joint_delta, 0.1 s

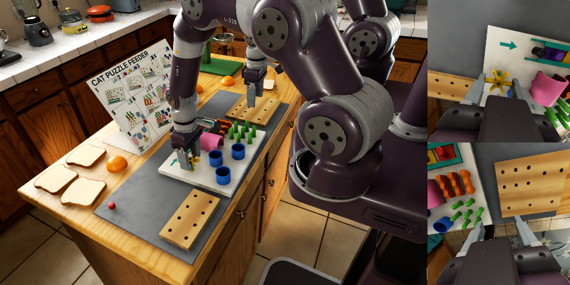R joints 11 30 20 119 0 12 -13, 368 -247 134, 0 0 -100, 4 -100 0, 67. L joints -17 41 33 84 0 22 20, 446 72 74, 1 0 -100, 5 -100 0, 57. Torso joints 920. Base. Camera 56 564 640, 41 -66 -63, -87 -48 -6

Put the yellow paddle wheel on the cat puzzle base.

L500513503492500491501490
